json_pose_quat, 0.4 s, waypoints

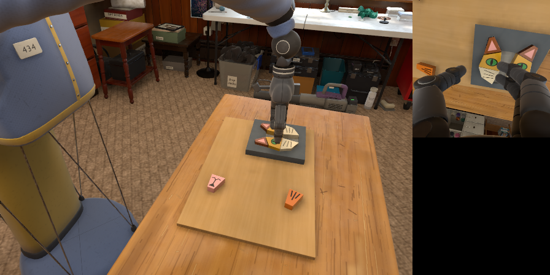R 828 148 875, 7 -9 -99, -8 99 -9, 65, tips 0 -44 176, 15 42 178, -15 44 178. Base. Camera 832 -646 1393, -24 78 -58, 96 29 0
{"arm": {"position": [0.828, 0.148, 0.875], "rotation": [0.033, -0.042, 0.998, -0.045], "gripper": 0.065, "thumb": [0.000, -0.044, 0.176], "index": [0.015, 0.042, 0.178], "middle": [-0.015, 0.044, 0.178]}, "base": [0.000, 0.000, 0.000]}

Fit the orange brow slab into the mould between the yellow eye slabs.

{"arm": {"position": [0.849, 0.029, 0.881], "rotation": [0.213, 0.068, 0.971, 0.081], "thumb": [0.000, -0.045, 0.176], "index": [0.015, 0.043, 0.178], "middle": [-0.015, 0.043, 0.178]}}
